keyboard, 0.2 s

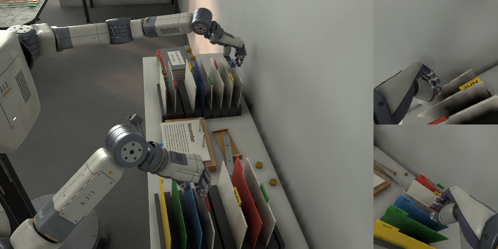R 15 618 490, 17 98 3, 97 -17 17, 10, tips 15 34 124, 21 59 126, 4 59 125, -12 60 121, -28 62 109. L 193 642 1109, 17 98 3, -97 17 -15, 10, tips 15 -34 124, 21 -59 126, 4 -59 125, -12 -60 122, -27 -62 109. Base. Camera 818, 0 65 76, 100 0 0

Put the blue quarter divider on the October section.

L> a1 f16
